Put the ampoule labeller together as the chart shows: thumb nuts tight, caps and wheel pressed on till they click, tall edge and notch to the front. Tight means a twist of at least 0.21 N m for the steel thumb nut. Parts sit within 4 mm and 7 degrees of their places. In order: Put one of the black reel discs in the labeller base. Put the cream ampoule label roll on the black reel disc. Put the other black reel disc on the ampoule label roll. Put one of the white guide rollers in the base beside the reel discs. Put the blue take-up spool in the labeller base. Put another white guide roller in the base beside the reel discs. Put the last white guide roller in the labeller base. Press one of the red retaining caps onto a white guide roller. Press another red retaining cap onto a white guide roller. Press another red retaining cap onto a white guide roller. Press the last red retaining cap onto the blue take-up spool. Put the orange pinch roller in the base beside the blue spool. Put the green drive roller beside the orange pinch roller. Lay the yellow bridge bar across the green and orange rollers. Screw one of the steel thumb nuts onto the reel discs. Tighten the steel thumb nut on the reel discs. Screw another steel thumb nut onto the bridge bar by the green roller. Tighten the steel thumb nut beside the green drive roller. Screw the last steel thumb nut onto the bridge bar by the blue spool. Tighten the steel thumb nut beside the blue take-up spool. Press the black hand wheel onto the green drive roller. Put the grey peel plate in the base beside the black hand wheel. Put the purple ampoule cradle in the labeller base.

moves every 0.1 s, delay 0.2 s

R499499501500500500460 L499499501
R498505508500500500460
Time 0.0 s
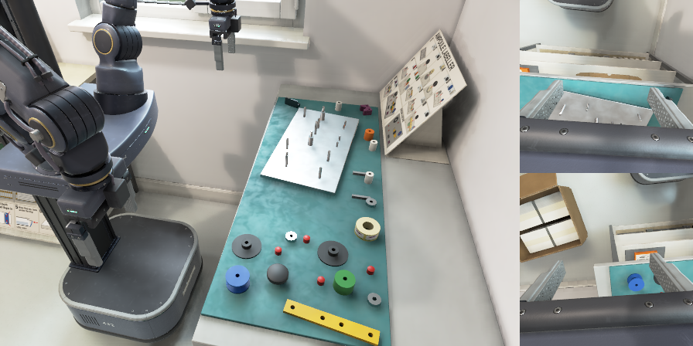C541 R438623352500600500521500598110e378527387 L476611503500600500521500598110e414524543

R497513519500500500460
R496524533500500499460
R495534546500500499460
R493540552500500500460 L499500500
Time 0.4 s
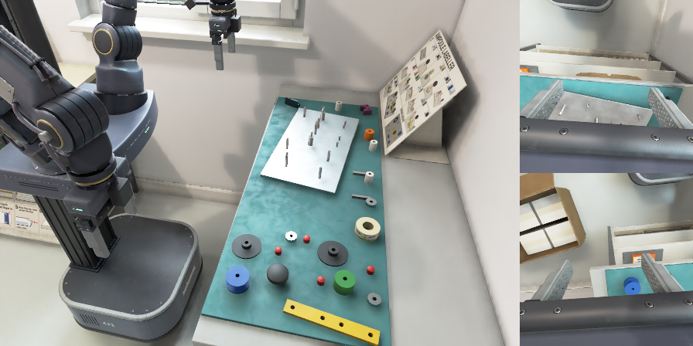C541 R437626357500600500521500598082e378527387 L476611504500600500521500598110e414524543

R494539549
R495534541
R496525527
R497514513
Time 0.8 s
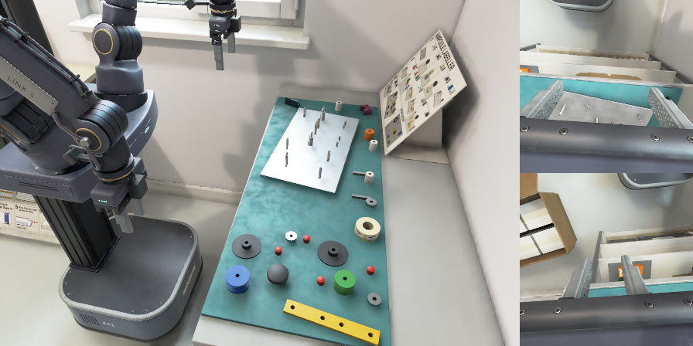C541 R435643378500600500521500598034e381527387 L476611503500600500521500598110e415524543

R498505505
hold
hold
hold
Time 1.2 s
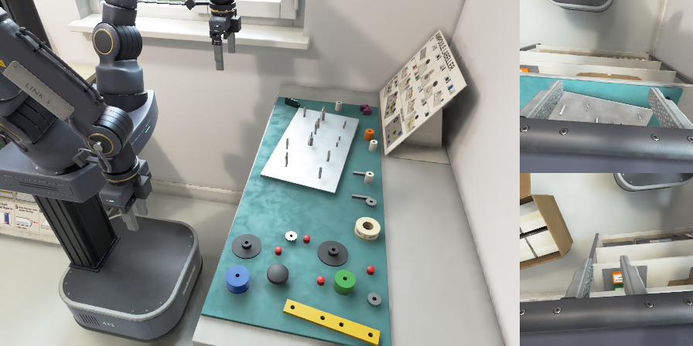C541 R434649383500600500521500598034e386528386 L476611503500600500521500598110e415524543

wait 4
B501500500
B508502501
B521504503
B535507506
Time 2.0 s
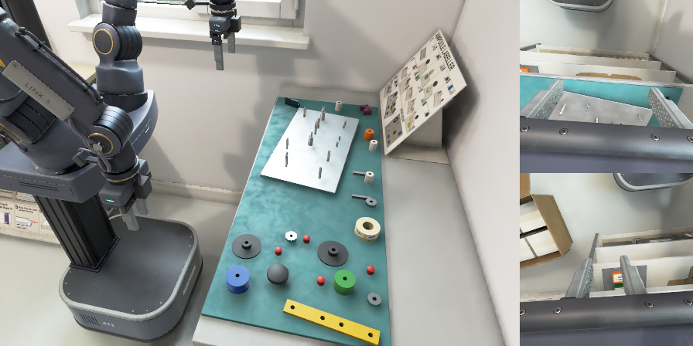C541 R435648383500600500521500598034e386528386 L476611503500600500521500598110e415524543

B547510508
B556512508
B559512509
B559512509
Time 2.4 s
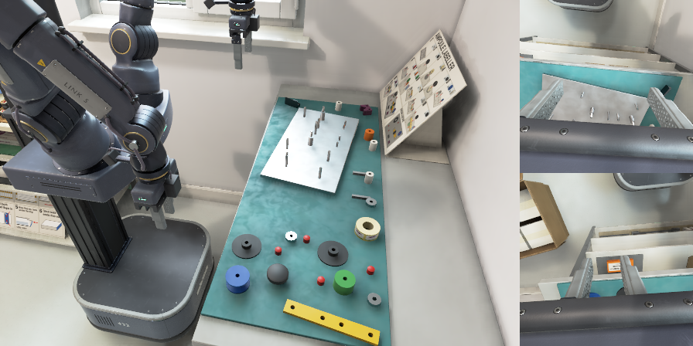C541 R453648384500600500519500598034e401528387 L492610505500600500519500598110e427524544

B556512509
L498499501 B550511508
B540508506
B527506504
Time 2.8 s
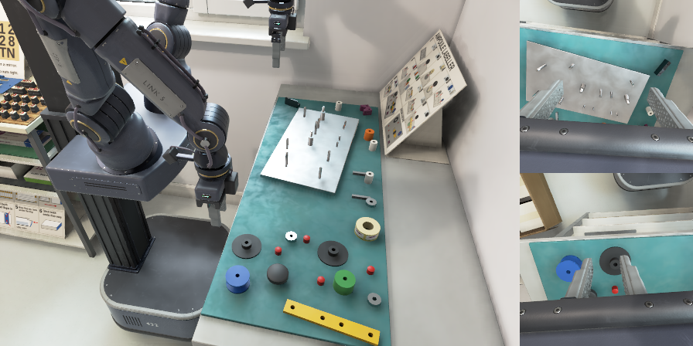C541 R481649386500600500517500599034e429528387 L517611508500600500517500599110e451524545

B513503502
hold
hold
hold
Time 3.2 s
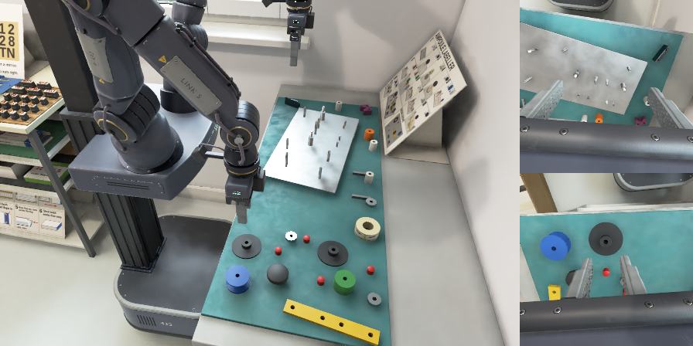C541 R492648388500600500516500599034e442528388 L526611510500600500516500599110e462524547

hold
hold
hold
hold
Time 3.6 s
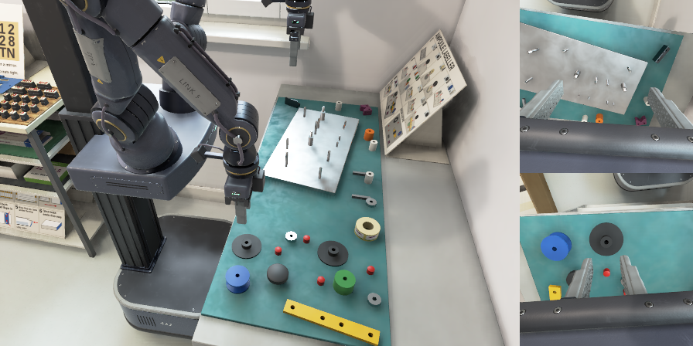C541 R491648387500600500516500599034e443528388 L526611510500600500516500599110e463524546

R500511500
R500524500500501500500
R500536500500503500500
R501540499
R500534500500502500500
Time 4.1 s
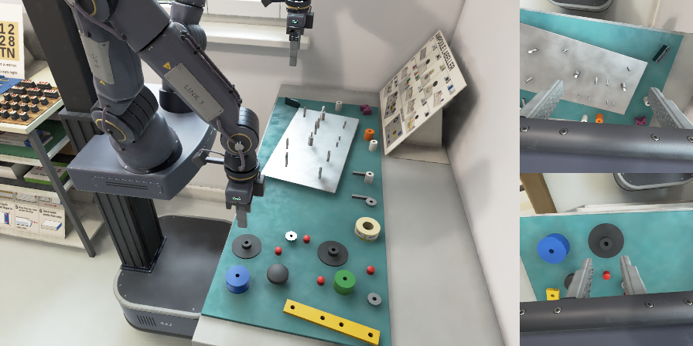C541 R492653387500600500516500599034e448530387 L526611510500600500516500599110e463524546

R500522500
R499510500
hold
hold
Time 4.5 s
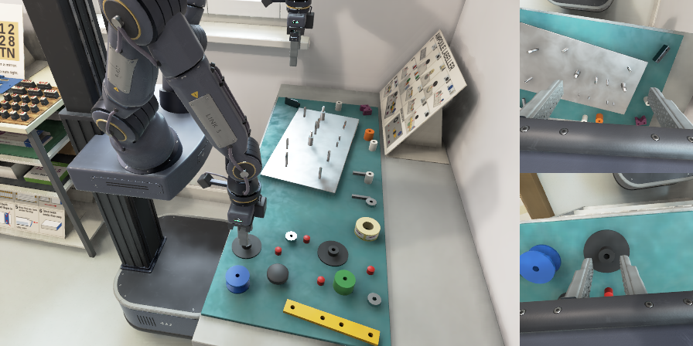C541 R492668387499600500519500598034e461537384 L526611510500600500516500599110e462524546

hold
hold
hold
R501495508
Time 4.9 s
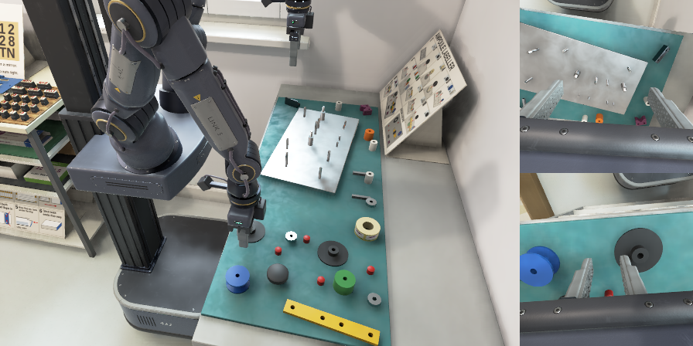C541 R492668387500600500519500598034e462538384 L526611510500600500516500599110e462524546

R503492517500500499500
R505494526
R505499531
R505504526
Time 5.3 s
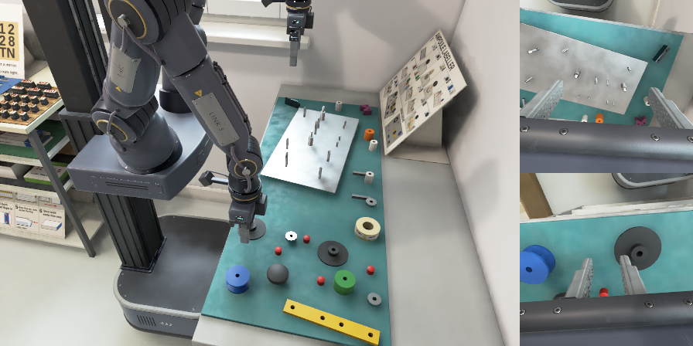C541 R493667390500600500519500598034e462536386 L526611510500600500516500599110e463524546

R502506516
R500504507
R499501503
hold
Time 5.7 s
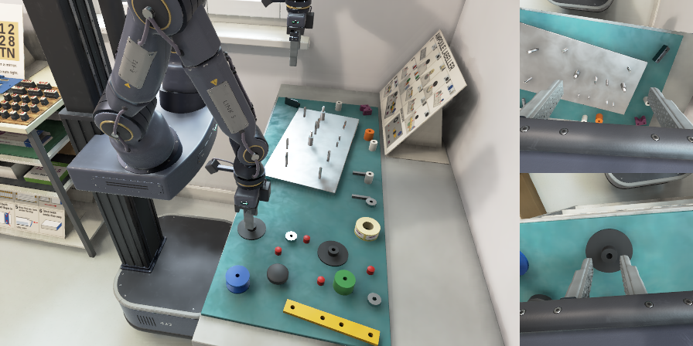C541 R495668400500600500519500598034e468536392 L526611510500600500516500599110e463524546

hold
R500507500
R500514500500501500500
R500516500
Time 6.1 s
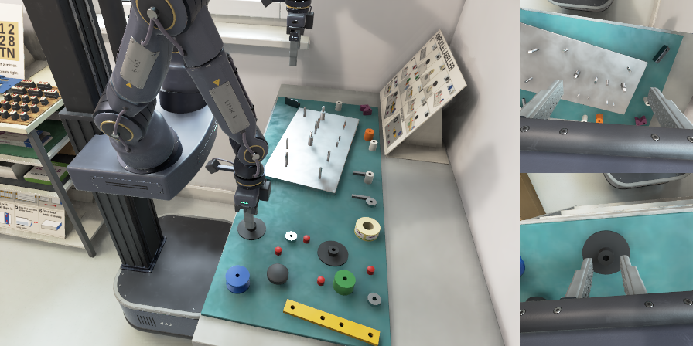C541 R495669401501600500519500598034e468536393 L526611510500600500516500599110e462524546

R500512500
R499506500
hold
hold
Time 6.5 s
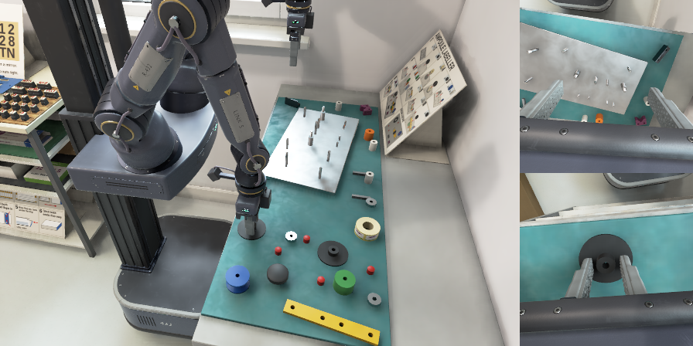C541 R495675401500600500520500598034e475540394 L526611510500600500516500599110e462524546

R499499500500500500465
hold
hold
hold
hold
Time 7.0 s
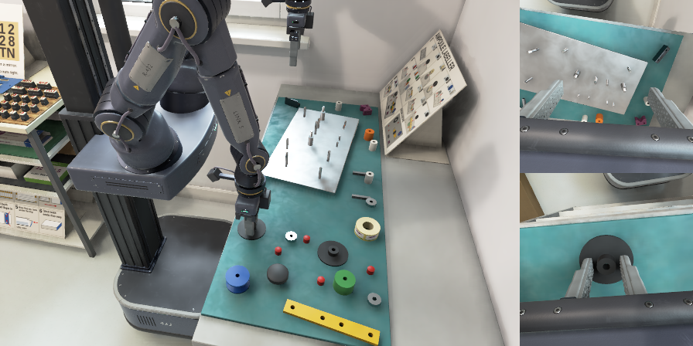C541 R495675401500600500520500598029e475541394 L526611510500600500516500599110e462524546

hold
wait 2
R501489505
R504477512
R511470529
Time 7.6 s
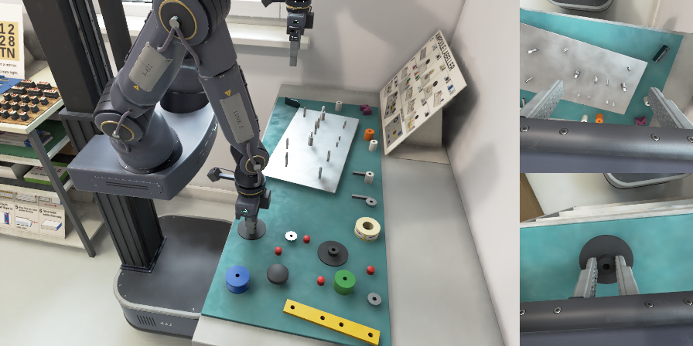C541 R495675401500600500520500598023e475541394 L526611510500600500516500599110e462524546

R518471546
R524473557
R524477560e506496525
R524481562
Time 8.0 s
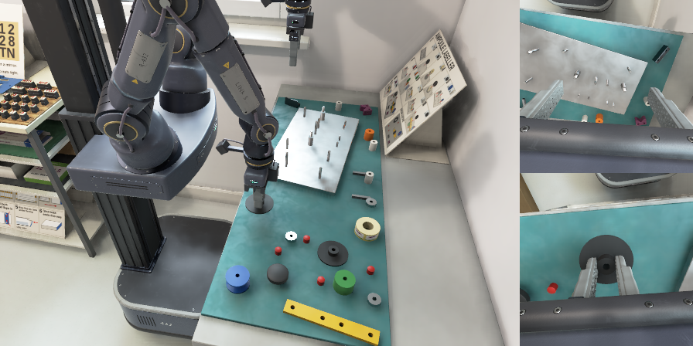C541 R501663415500600500520500598023e469534399 L526611510500600500516500599110e462524546

R524483561
R525486562
R522491555
R517498543
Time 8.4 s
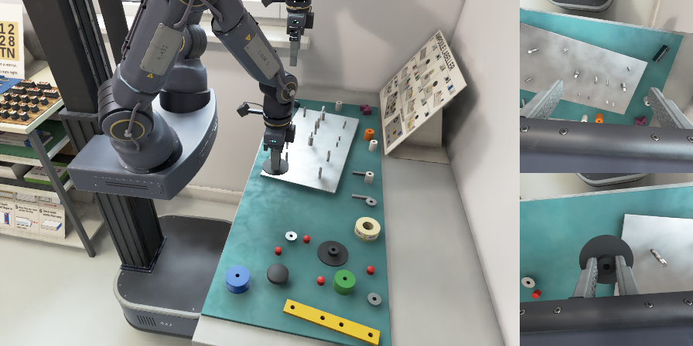C541 R512655442500600499520501598023e473534412 L526611510500600500516500599110e463524546

R511503530
R505505514
R502504504
hold
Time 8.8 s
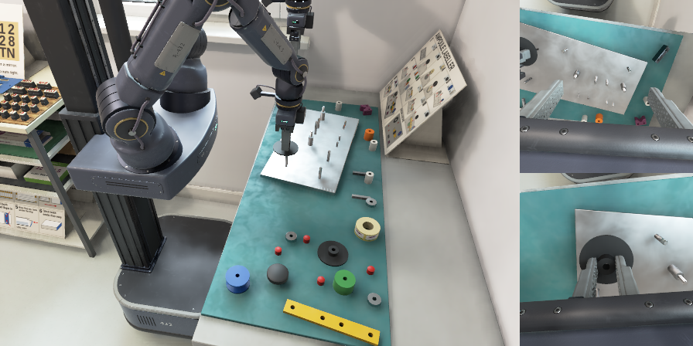C541 R519654458500600499520501598023e479537423 L526611510500600500516500599110e462524546

R499500498
hold
hold
hold
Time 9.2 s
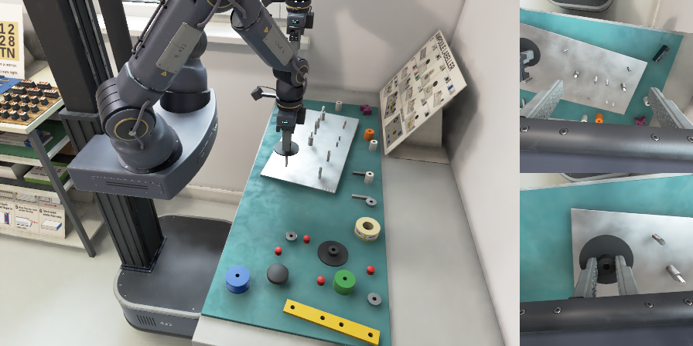C541 R519655459500600500520500598023e481538424 L526611510500600500516500599110e462524546

R500501499
R501502498
R501503498
R500502499
hold
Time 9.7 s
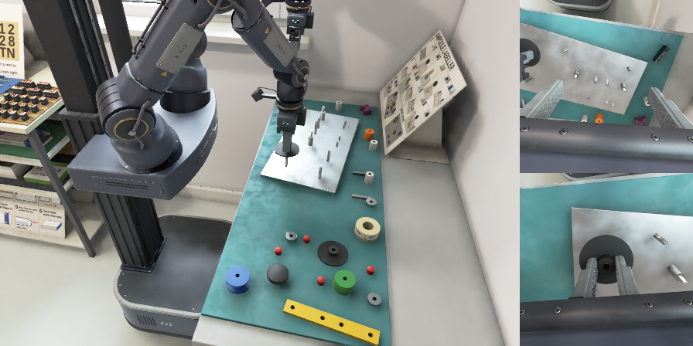C541 R520656458500600500520500598023e481538424 L526611510500600500516500599110e462524546

hold
R499500500
R498501500
R498502499
R499502499500499500500
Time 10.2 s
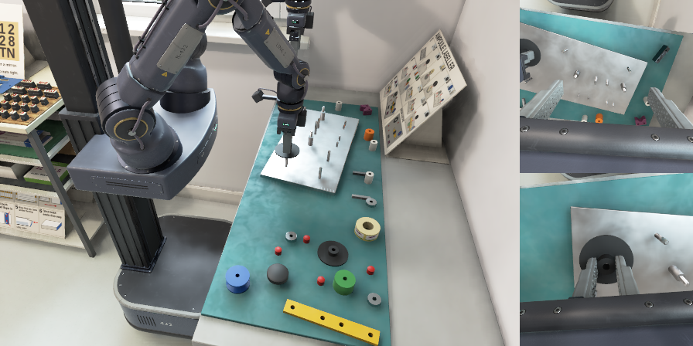C541 R520657458500600500520500598023e481539424 L526611510500600500516500599110e462524546

R500502500
R499501500
hold
hold
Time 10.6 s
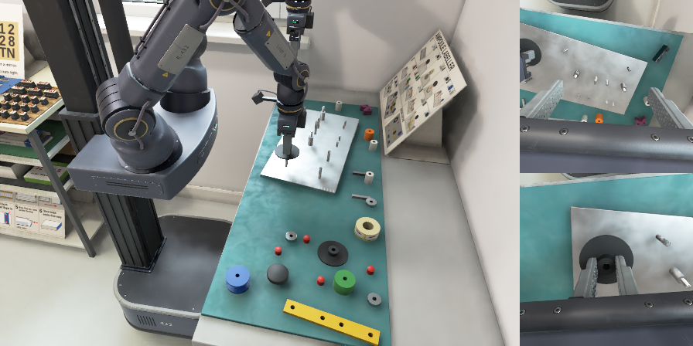C541 R520658458500600500519500598023e482539424 L526611510500600500516500599110e462524546

hold
R499505500
R499512500
R499518499
R500520499
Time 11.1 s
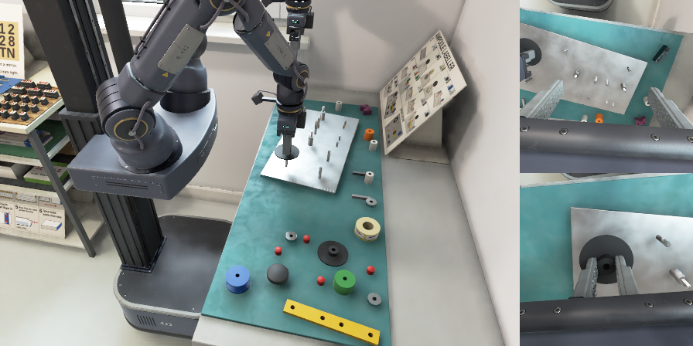C541 R520659458500600500519500598023e483540425 L526611510500600500516500599110e462524546

R499521499
R499517500
R499513500
R499509500500500500515
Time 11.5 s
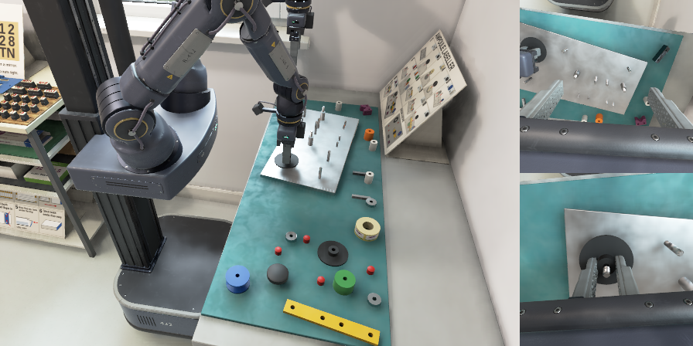C541 R520667458500600500519500598023e487544428 L526611510500600500516500599110e462524546

R499504500500500500507
hold
hold
hold
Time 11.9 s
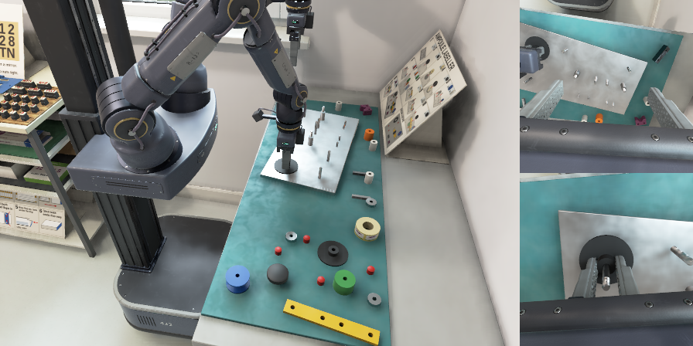C541 R520671458500600500519500598026e489546429 L526611510500600500516500599110e462524546

hold
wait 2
R503487495501500500503
R509476487
R522472471
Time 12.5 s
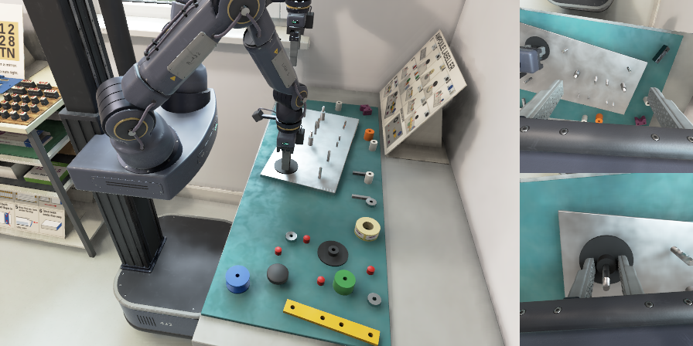C541 R520671458500600500519500598030e489546429 L526611510500600500516500599110e462524546

R533475457500500500539
R540481449
R542487445
R543492444
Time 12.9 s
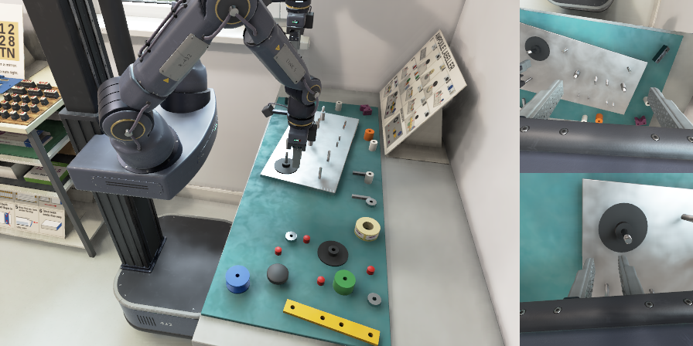C541 R528661447500600500519500598030e486543418 L526611510500600500516500599110e462524546

R543496445
R542501446
R541506447
R539512450
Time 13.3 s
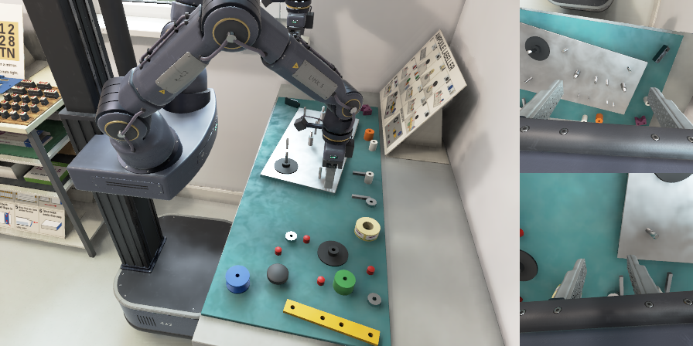C541 R547657423499600501519499598059e489549405 L526611510500600500516500599110e462524546

R533517457
R523519470
R512518484
R504511495
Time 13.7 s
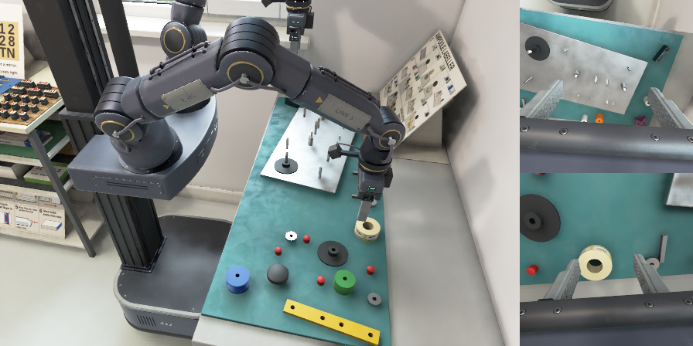C541 R564662402499600501519499598069e497563397 L526611510500600500516500599110e462524546

hold
hold
hold
hold
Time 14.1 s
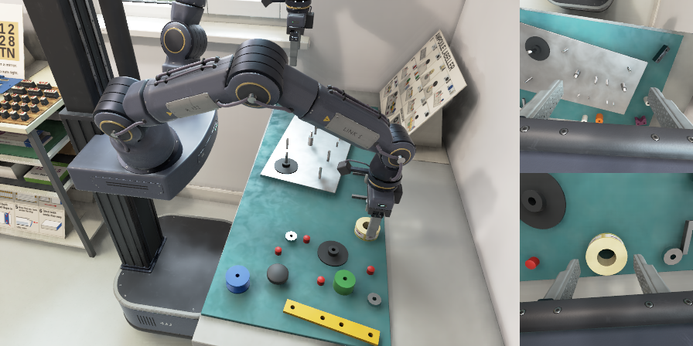C541 R567667398499600500519500598069e499569396 L526611510500600500516500599110e462524546

hold
R499508500e502507497
R498516500e504511497
R498518500e504512499
R499513500e503509500
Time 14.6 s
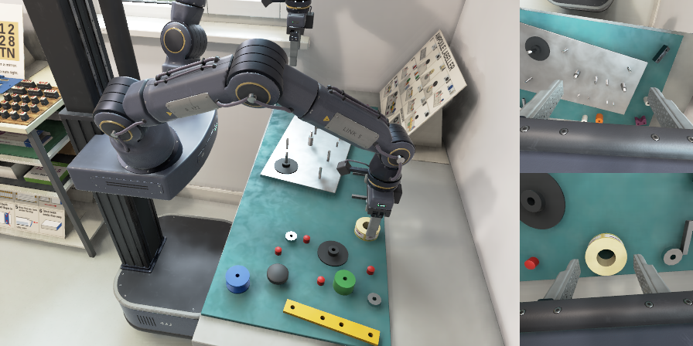C541 R567668398500600500519500598069e499570396 L526611510500600500516500599110e462524546

R499507500e502506500
Re501502500
hold
R499499501500500500460
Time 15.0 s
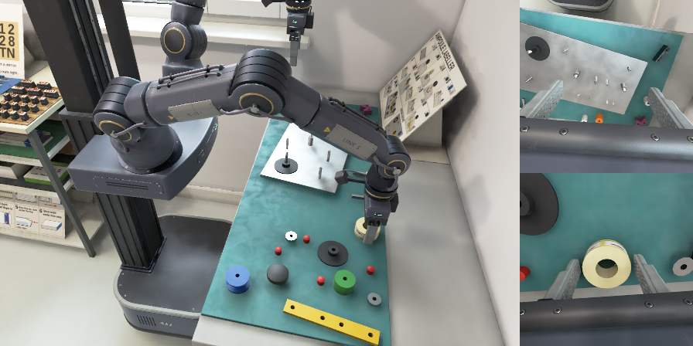C541 R567675398500600500519500598069e501573395 L526611510500600500516500599110e462524546

R499500501500500500460
R499499500500500499460
hold
hold
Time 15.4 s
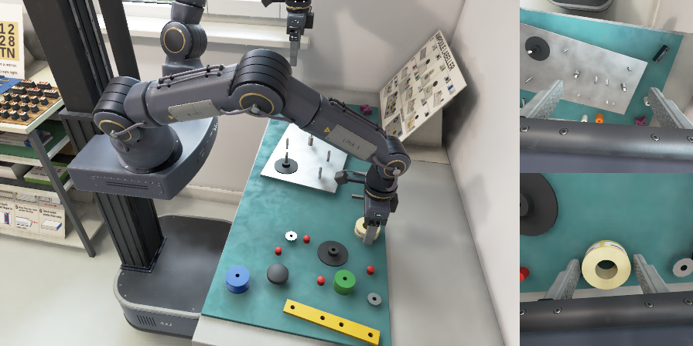C541 R567675398500600500519500598069e501573395 L526611510500600500516500599110e462524546

R500499500500500500460
R500499500500500500490
R499499500500500500490
R499499500500500500490
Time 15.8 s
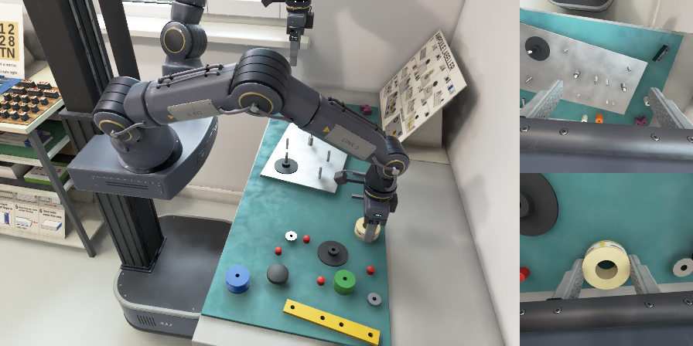C541 R567675398500600500519500598055e501573395 L526611510500600500516500599110e462524546

hold
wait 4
R496489504
R491479510
R480472525
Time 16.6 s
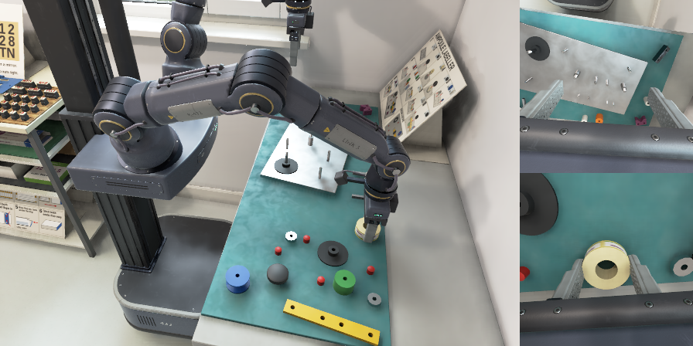C541 R567675398500600500519500598055e501573395 L526611510500600500516500599110e462524546

R469473539
R462475548
R459478550
R458481552500500501500
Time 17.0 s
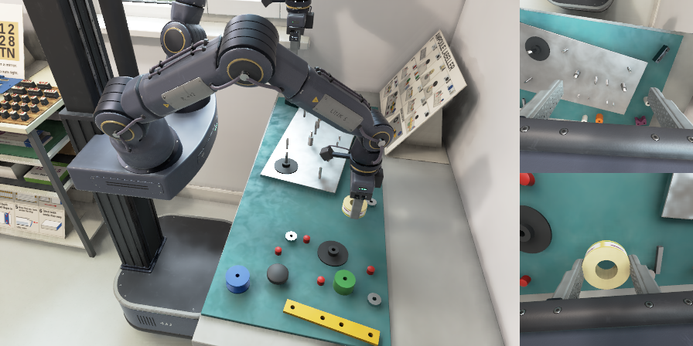C541 R557664411501600500519500598055e495560399 L526611510500600500516500599110e462524546

R458484552
R458486552
R458488552e485481522
R459491551e487485522
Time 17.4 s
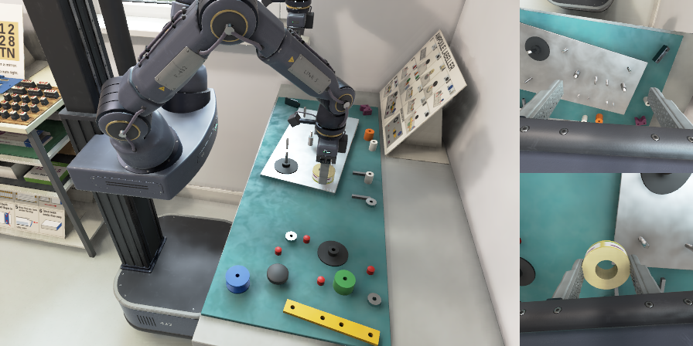C541 R540656433500600500520500598055e487546408 L526611510500600500516500599110e462524546

R462494547
R470499536
R479503524
R489505512
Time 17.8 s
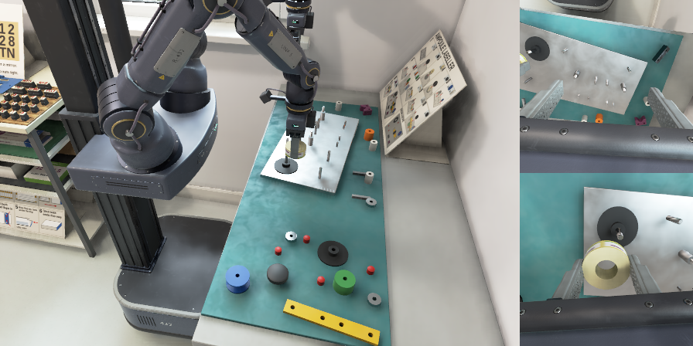C541 R523653453500600500519500598055e481539418 L526611510500600500516500599110e462524546

R496503503
R500501500
hold
R499500500
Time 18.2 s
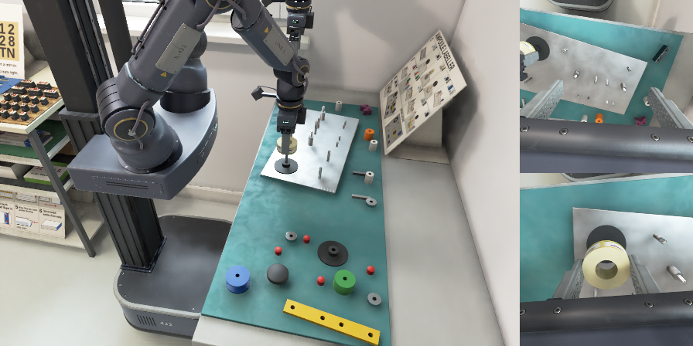C541 R520655458500600500520500598055e481538423 L526611510500600500516500599110e463524546

hold
R499500499
R499506499
R499513500
R499519500
R499520500
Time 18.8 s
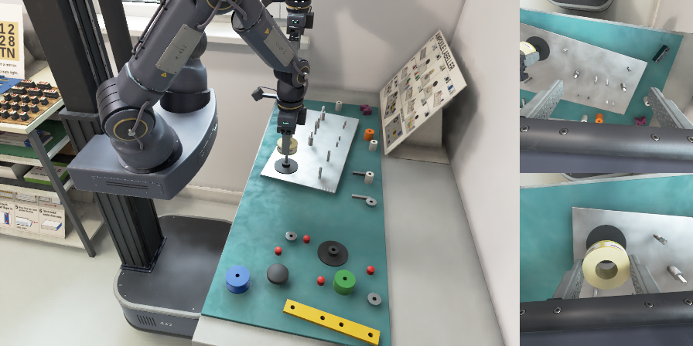C541 R520656458500600500519500598055e481539423 L526611510500600500516500599110e462524546

R499518499
R499512499
R499506500
hold
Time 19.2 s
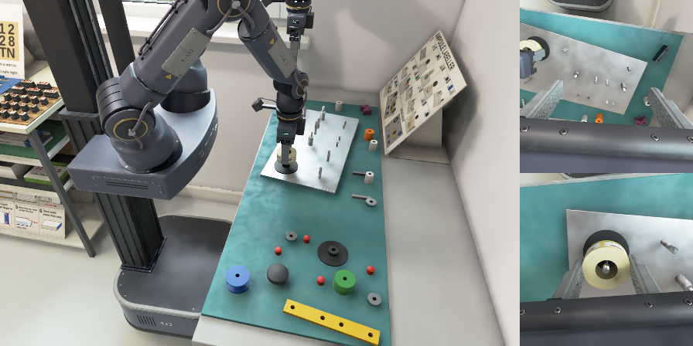C541 R520664458500600500519500598055e486543426 L526611510500600500516500599110e462524546

hold
hold
R500500499
R500501499
R500503499
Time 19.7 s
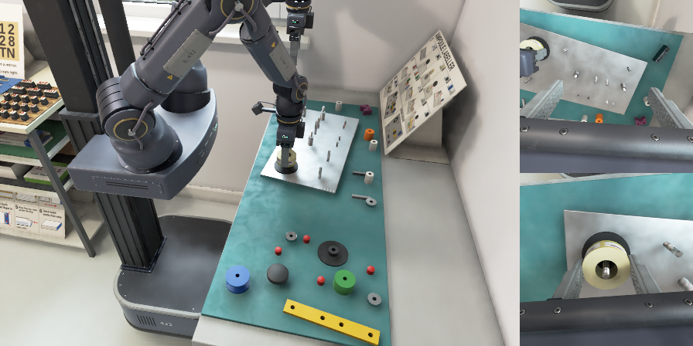C541 R520666458500600500519500598055e487543427 L526611510500600500516500599110e462524546

R499504499
R499503500
hold
R499500500
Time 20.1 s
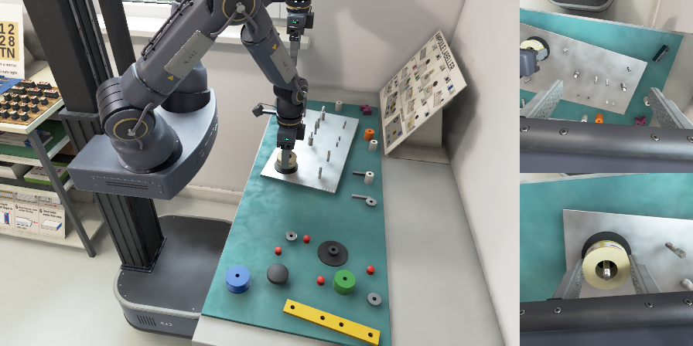C541 R520668458500600500519500598055e488544427 L526611510500600500516500599110e462524546

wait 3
R499504499
R499508499500500500514
R499506499500500500507
hold
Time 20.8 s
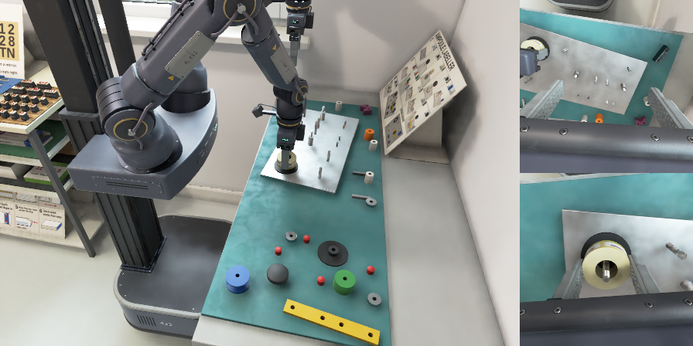C541 R520669458500600500519500598055e488545427 L526611510500600500516500599110e462524546

hold
hold
hold
hold
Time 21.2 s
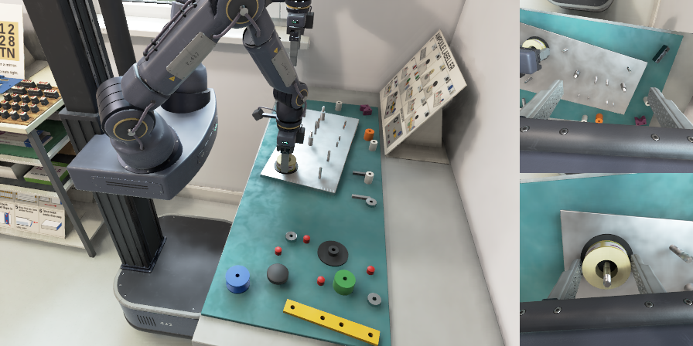C541 R520670458500600500519500598062e489546428 L526611510500600500516500599110e462524546

hold
R499487500500500500503
R500474497500500500472
R505467482
R510467465
R515475449
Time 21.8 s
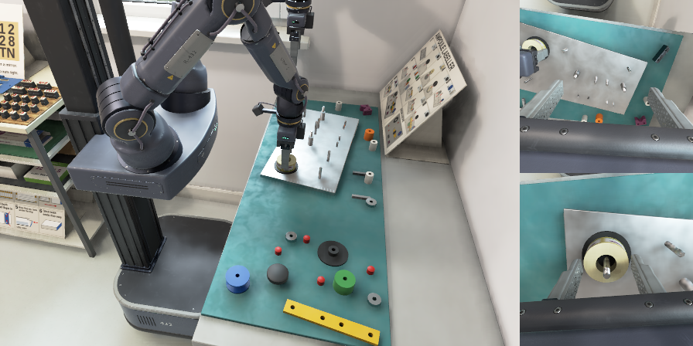C541 R520665458500600500519500598065e486543426 L526611510500600500516500599110e462524546

R517487441
R519496436
R519501436
R519505437
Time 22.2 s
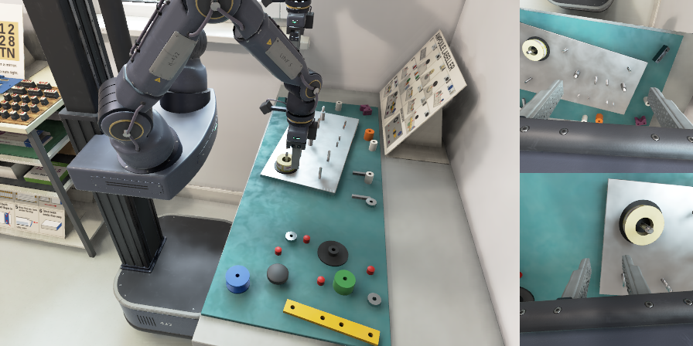C541 R526655438500600500519500598034e480539411 L526611510500600500516500599110e462524546

R519508438
R518511437
R518514439e506522470
R517517444
